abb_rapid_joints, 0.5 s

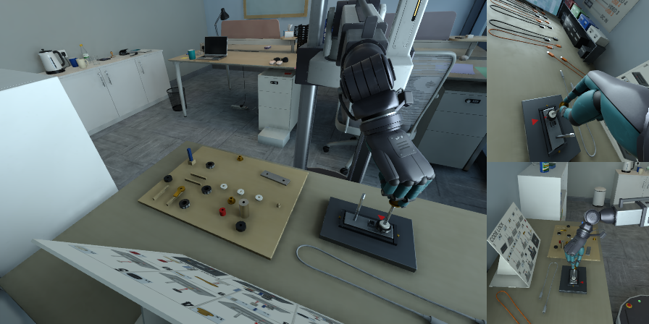R joints -9 85 93 29 -59 -44, 669 193 121, -6 7 -100, 71 71 1, 0, tips 15 39 122, 16 62 122, 7 33 75, -8 29 68, -17 31 60. Torso joints 690. Base. Camera 1068 87 443, -70 -40 -59, -46 89 -6
MoveAbsJ [-8.9,84.8,93.3,29.5,-59.0,-43.9], vmax, fine, tool0;
g_MoveTo 0.0;
Set_thumb [15.4,39.5,121.8];
Set_index [15.8,62.1,122.2];
Set_middle [6.9,33.0,75.2];
Set_ring [-8.1,28.9,67.6];
Set_little [-16.9,31.1,59.7];
Set_torso [689.7];
Set_base [0.0,0.0,0.0];

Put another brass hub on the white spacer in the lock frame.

MoveAbsJ [-8.9,83.7,94.1,29.8,-58.2,-44.5], vmax, fine, tool0;
Set_thumb [15.4,47.1,119.0];
Set_index [16.6,56.4,121.4];
Set_middle [6.9,32.8,74.7];
Set_ring [-8.4,28.8,66.2];
Set_little [-16.8,31.3,61.0];
